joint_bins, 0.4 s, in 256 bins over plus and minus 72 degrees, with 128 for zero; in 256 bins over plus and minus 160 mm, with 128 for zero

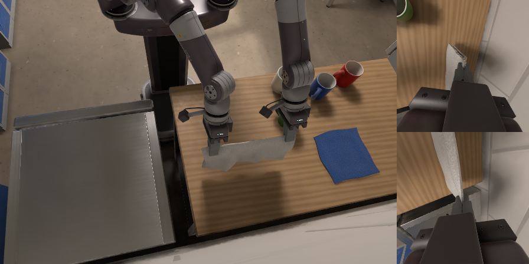R joints -26 61 -13 71 -21 40 -51, 640 31 234, 43 -5 -90, 90 1 43, 6. L joints 7 44 2 81 -7 27 86, 642 273 245, 44 11 -89, 90 -7 43, 3. Torso joints 806. Camera 875 -119 987, -37 14 -92, 20 98 7

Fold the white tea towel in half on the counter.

128 128 128 128 128 128 128 8 128 128 128 128 128 128 128 15 128
